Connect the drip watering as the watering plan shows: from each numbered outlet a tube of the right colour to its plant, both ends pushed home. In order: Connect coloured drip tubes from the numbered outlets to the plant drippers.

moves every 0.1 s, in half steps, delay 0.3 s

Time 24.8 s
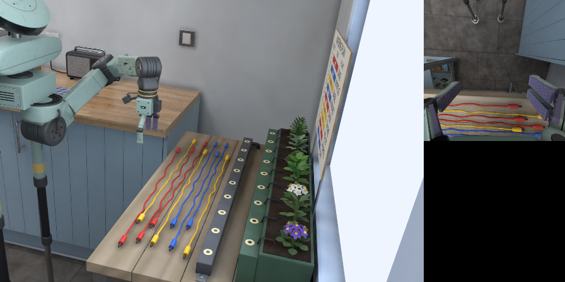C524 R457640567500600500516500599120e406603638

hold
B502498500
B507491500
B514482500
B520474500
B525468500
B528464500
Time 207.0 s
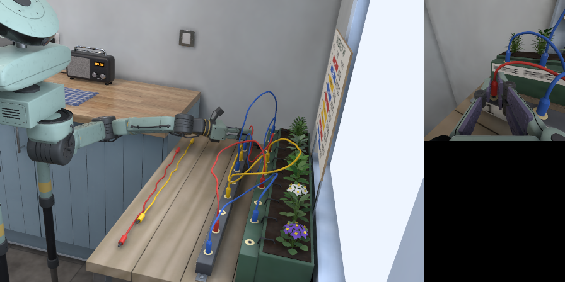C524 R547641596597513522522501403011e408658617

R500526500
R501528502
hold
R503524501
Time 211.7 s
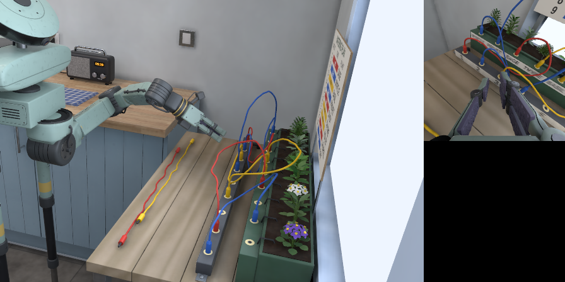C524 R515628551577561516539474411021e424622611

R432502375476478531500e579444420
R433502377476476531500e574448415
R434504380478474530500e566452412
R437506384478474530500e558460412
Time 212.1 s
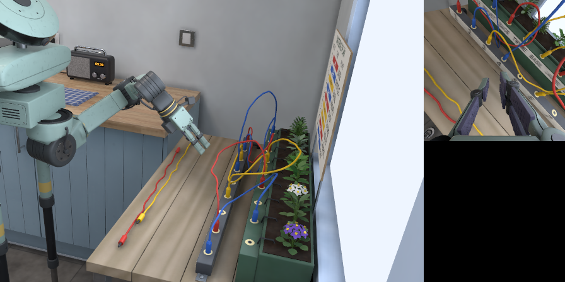C524 R500629525559579513557470423021e441608597

R439510387478472530500e550468415
R444518396480472530500e544478421
R449526405482472529500e538488429
R451532413484470530500e534496436
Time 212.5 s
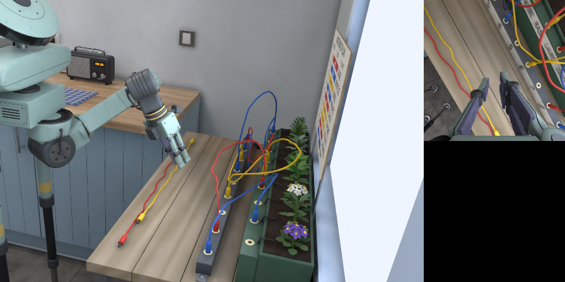C524 R486630500539592509576474440021e453599578

R458534427488472529500e531504446
R465534436490474526500e528510455
R473534448490476522500e523514467
R481532466493480519500e517516480
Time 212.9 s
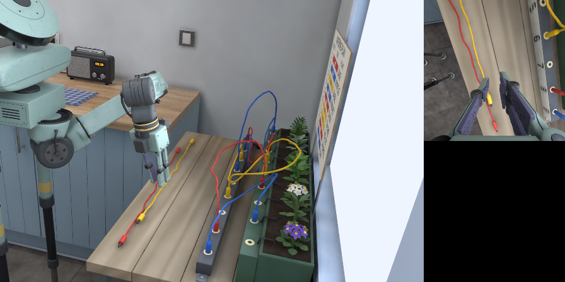C524 R475636481517598504591486461021e461597564

R490528482495486512500e510514493
R496522493497494505500
R499514498
hold
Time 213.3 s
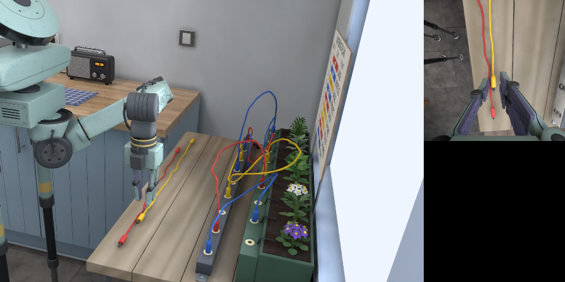C524 R470643471501600501597499477021e464600559

hold
hold
R502504499500500500495
R503512501
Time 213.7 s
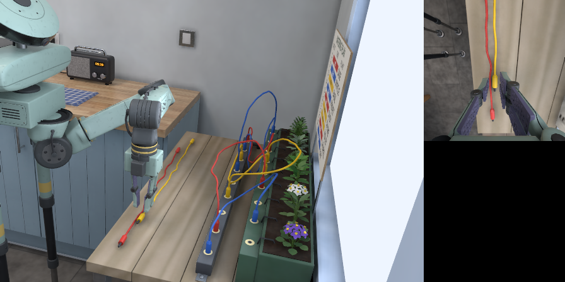C524 R470645471500600500598500478021e465601559

R503518501
R504520499
R504520499
R500522500
R500518500
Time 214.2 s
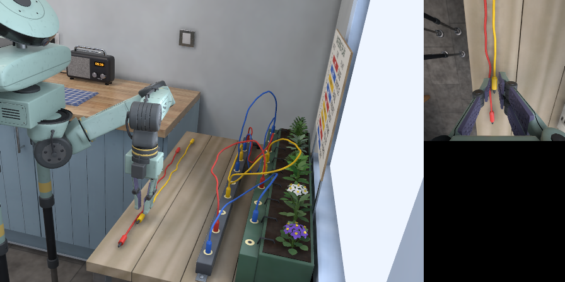C524 R470648471500600500598500478016e466603560

R500514500
hold
hold
R500502500500500500484
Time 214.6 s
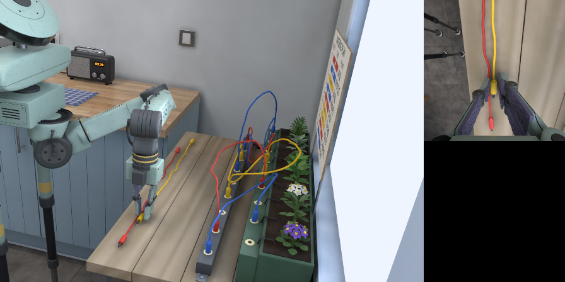C524 R471652471500600500598500478016e466605560

hold
hold
hold
hold
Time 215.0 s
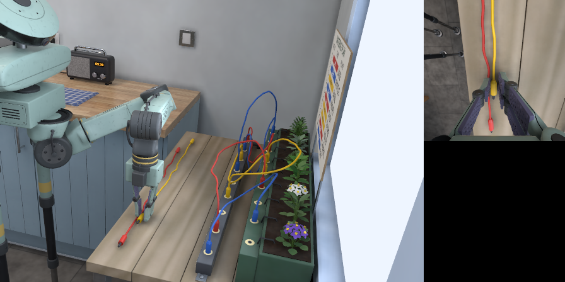C524 R470652471500600500598500478015e466605560

hold
hold
hold
R502488499e496488499
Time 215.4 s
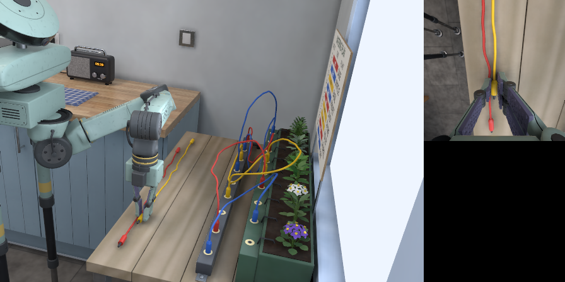C524 R470652471500600500598500478012e466605560

R504474499499502498500e492482496
R510458493501514491500e493476485
R522448484504526480500
R534440474507538470500
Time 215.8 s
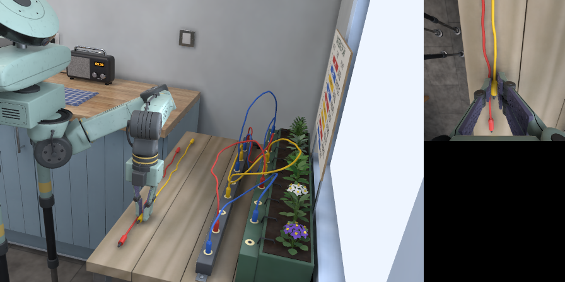C524 R471651471500600500598500478012e466603560

R540434468509548463500
R549426463509554457500e505486456
R556420459512556452500e502488461
R561422455514558451500e492474469
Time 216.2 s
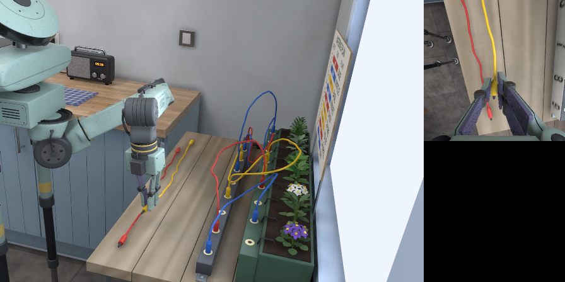C524 R476639467516599502589486457012e465597553

R564420450517558448500e497484472
R565422448518558446500e506500473
R567428447520556445500e514518477
R569434448522554445500e516522484
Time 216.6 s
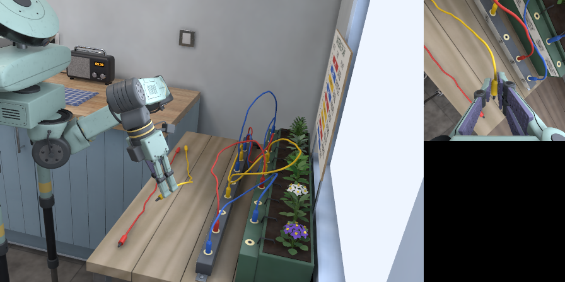C524 R489622458549587497555467423012e465593545

R567440447522550445500e519530488
R571452446521544447500e524542488
R578464443521540449500e527554491
R585482445518536452500e525556492
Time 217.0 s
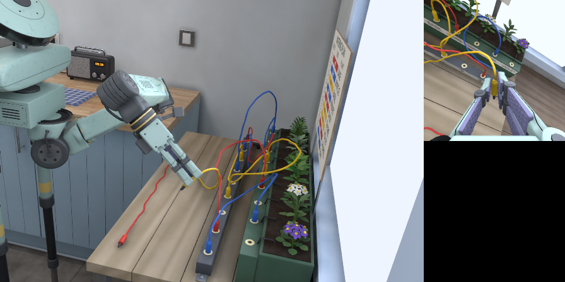C524 R503606446575564484506469405012e468598541

R585494445516532457500e519546500
R581504451513526462500
R573512458509520470500
R553528470505512484500
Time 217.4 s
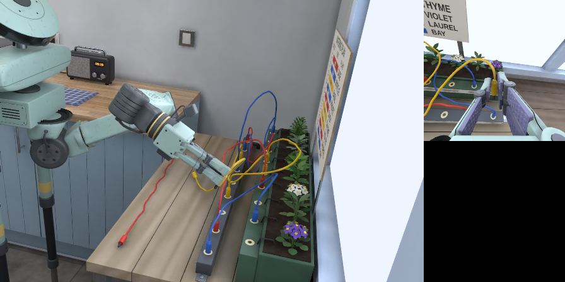C524 R520600435587539469471488405012e473608538

R534544483
R517554493
R506562498
R500560500
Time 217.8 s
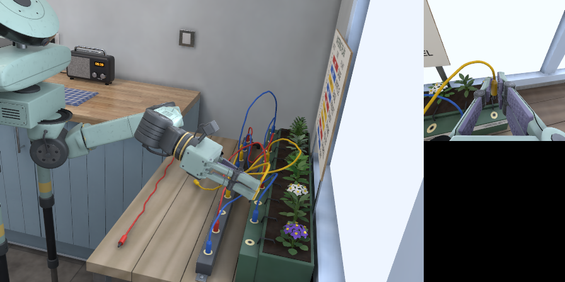C524 R534604427588526461460501409012e475613537

R500556500
R500546500
R500534500
R500520500
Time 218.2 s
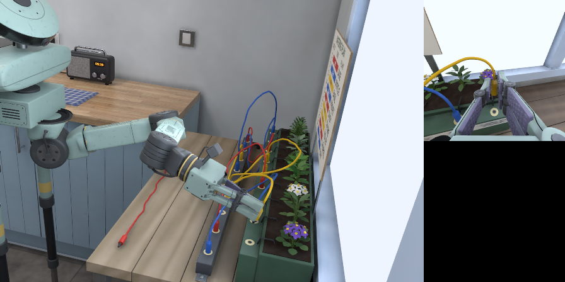C524 R535616426588526461459500409012e476620539

hold
R500502500
hold
hold
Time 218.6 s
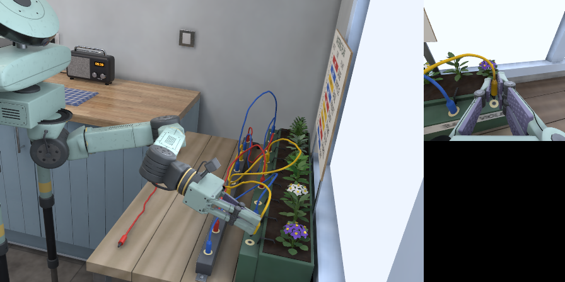C524 R535622426588526461459500409012e477623539

hold
hold
hold
hold
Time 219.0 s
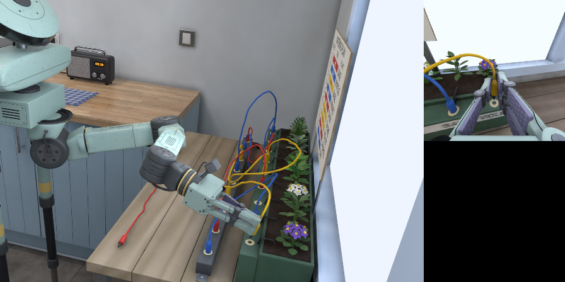C524 R535622426588526461459500409012e477623539

hold
hold
hold
R500508500
